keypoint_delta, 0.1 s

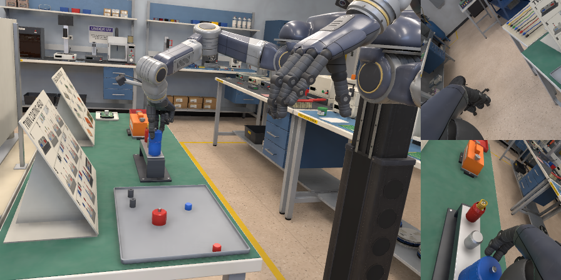R -152 307 1189, 0 100 0, 16 0 99, 48, tips 15 15 124, 24 78 125, 6 78 125, -10 40 60, -21 39 55. L 155 88 552, 0 100 0, 96 0 27, 96, tips 15 12 123, 21 -106 124, 4 -106 125, -13 -107 122, -28 -104 102. Base. Camera 1314, 2 26 97, 100 -8 0

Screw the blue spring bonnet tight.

R500500501529499496473500503t500500500i500500500m500500500r500500503l500501503 L500500499 B500500500
